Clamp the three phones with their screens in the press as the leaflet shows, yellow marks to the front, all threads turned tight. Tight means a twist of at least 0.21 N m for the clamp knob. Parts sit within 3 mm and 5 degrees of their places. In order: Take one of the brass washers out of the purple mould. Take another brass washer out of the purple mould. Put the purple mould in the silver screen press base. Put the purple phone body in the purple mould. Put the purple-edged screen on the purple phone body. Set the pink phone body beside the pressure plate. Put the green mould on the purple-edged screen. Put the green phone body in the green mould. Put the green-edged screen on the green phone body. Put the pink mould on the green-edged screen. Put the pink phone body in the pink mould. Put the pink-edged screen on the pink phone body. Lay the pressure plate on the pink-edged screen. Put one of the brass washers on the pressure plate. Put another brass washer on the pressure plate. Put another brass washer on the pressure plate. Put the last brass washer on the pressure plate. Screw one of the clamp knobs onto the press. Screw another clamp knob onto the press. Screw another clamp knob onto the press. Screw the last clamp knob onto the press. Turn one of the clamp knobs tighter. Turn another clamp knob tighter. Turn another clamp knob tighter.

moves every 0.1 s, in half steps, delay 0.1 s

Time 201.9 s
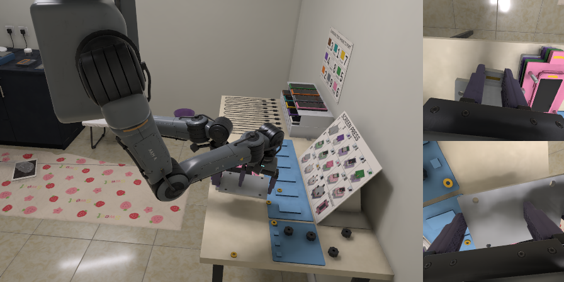C531 R544678469488599503403488521094e474631419 L511681481498600501521500598030e426635508

B515530529
B519538537
B520539538
B517531531
B509517517
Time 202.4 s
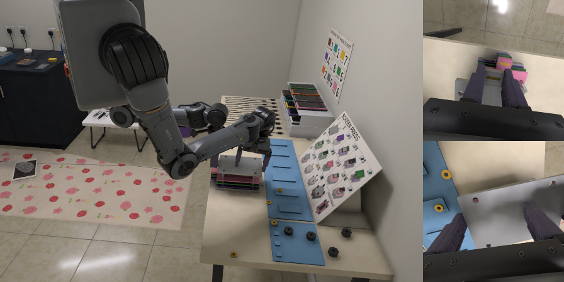C531 R542678505488599502401488509094e480631446 L508681513498600501509499600030e420635528

hold
hold
hold
hold
hold
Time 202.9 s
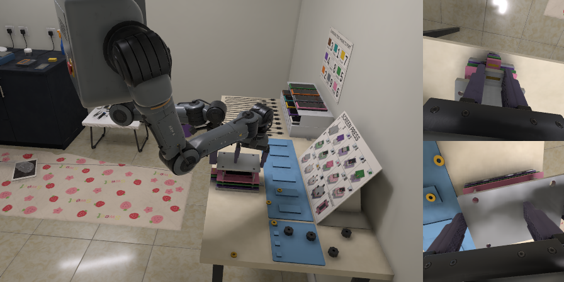C531 R542678506488599502401488508094e480631447 L508681514498600501509499600030e420635529

hold
hold
hold
hold
R492508500 L509504502
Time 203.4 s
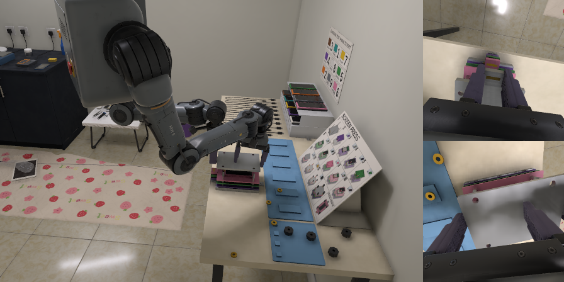C531 R542678506488599502401488508094e480631448 L508681514498600501508499600030e420635529

R492516500 L509510502
R490512500 L509506502
hold
hold
R496506499 L514500499
R497510497499498502500 L516506496499498494500
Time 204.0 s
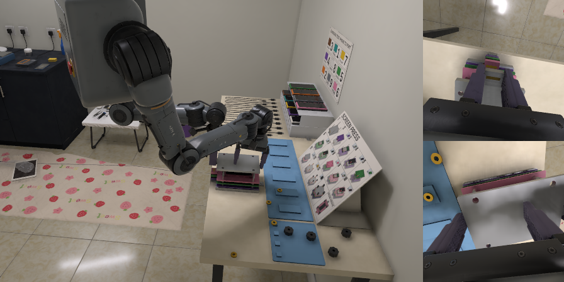C531 R542680506488599502401488508094e480631447 L508683514498600501509499600030e420635529

R495510497 L516508498
R492510500 L512506499
R490512502 L511506502
R492510502 L511504502
R492506500 L510500500
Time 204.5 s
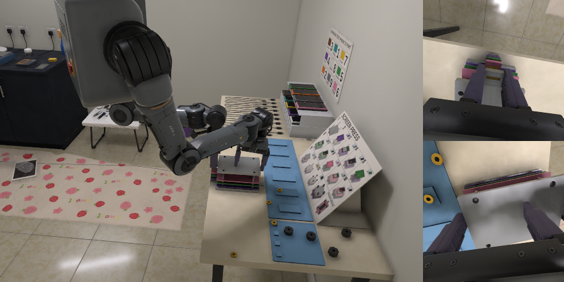C531 R543683506488599501401488508094e480631447 L509686514499600500509500600030e420635529

hold
hold
hold
R490510500 L511506502
R490520500 L511514502
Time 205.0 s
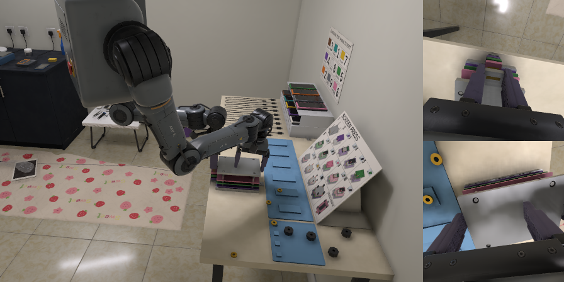C531 R543684506488599501401488508094e480631447 L509687514499600500509500600030e420635529

R490520500 L510514500
R492514500 L512508499
R492512502 L513504501
R490510502 L511504502
hold
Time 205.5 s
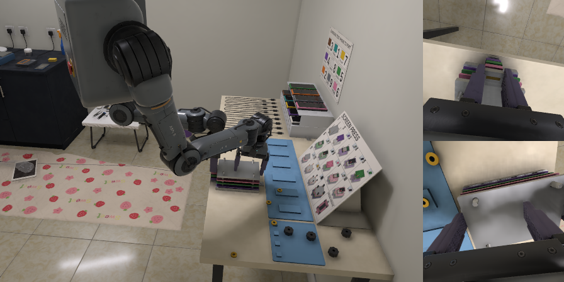C531 R543688506488599501401488508094e480631446 L509691514498600500509500600030e420635529

hold
R501502498 L508496500499498496514
R509502496 L504496501
R509500496 L500498502
R506496501500500500500 L497498503
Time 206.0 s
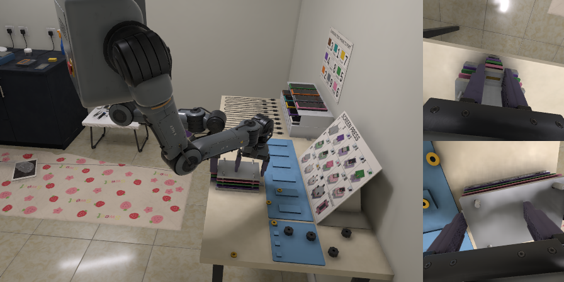C531 R544688505487599501401487507094e482630447 L509691514499600500508500600030e420635529

R504482501499500494500
R504466499497500488500
R503462497499500486500
R504464499499500488500 L500498498
R502478501498500492500 L498482500
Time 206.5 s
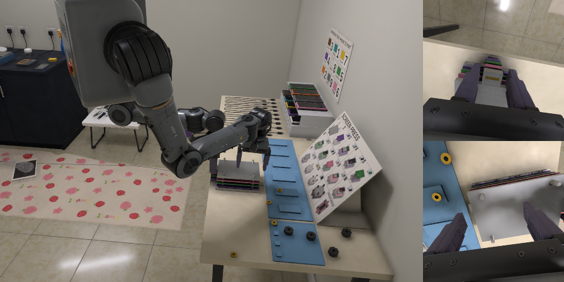C531 R545680505497600500400497508094e481632443 L508690514500600500508500600044e419635529

R500492502 L497464503500498500500
L485450514500490498500
L469444526500482498500
L445458544500470498500
L426478560500458500500
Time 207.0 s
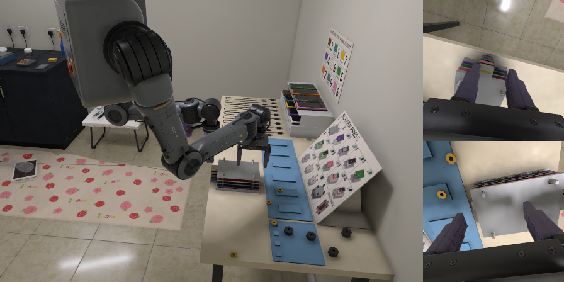C531 R546679505498600499400498507094e482632443 L501678520502600499494501600044e411636531

L417490567500452502500
L419490566500452500500
L419490566498452500500
L417490567499452502500
L419490566500452502500
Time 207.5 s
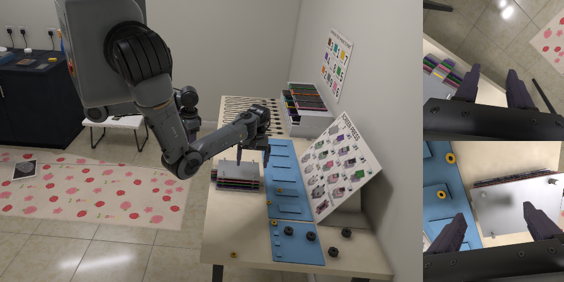C531 R545679505498600499400498507094e482632443 L479675538502600499450502587044e388635535

L419490566500452500500
L419490568500452500500
L419490566500452502500
L421490566500454502500
L424492563500456502500
